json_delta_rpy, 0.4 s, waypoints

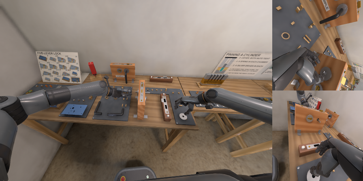R 446 -336 81, -18 19 -96, 80 60 -3, 50, tips 17 14 124, 27 80 124, 6 80 124, -13 40 66. L 604 6 122, -10 -100 -1, -50 4 86, 37, tips 17 -20 123, 26 -74 124, 6 -73 125, -13 -40 67. Base. Camera 131 -6 612, 70 -5 -71, -7 -100 0

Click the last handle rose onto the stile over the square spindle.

{"right": {"position": {"x": -11.1, "y": -25.2, "z": -5.3}, "rotation": {"roll": -8.3, "pitch": -8.6, "yaw": 10.8}, "thumb": {"thumb_x": 0.1, "thumb_y": -0.2, "thumb_z": 0.0}, "index": {"index_x": 0.4, "index_y": -0.3, "index_z": 0.0}, "middle": {"middle_x": 0.0, "middle_y": -0.4, "middle_z": 0.0}, "ring": {"ring_x": -0.2, "ring_y": 0.0, "ring_z": 0.1}}, "left": {"position": {"x": -0.1, "y": 0.2, "z": 0.1}, "thumb": {"thumb_x": 0.0, "thumb_y": 0.6, "thumb_z": 0.2}, "index": {"index_x": -0.4, "index_y": -0.1, "index_z": 0.0}, "middle": {"middle_x": 0.0, "middle_y": 0.2, "middle_z": -0.2}, "ring": {"ring_x": -0.2, "ring_y": -0.3, "ring_z": -0.8}}}
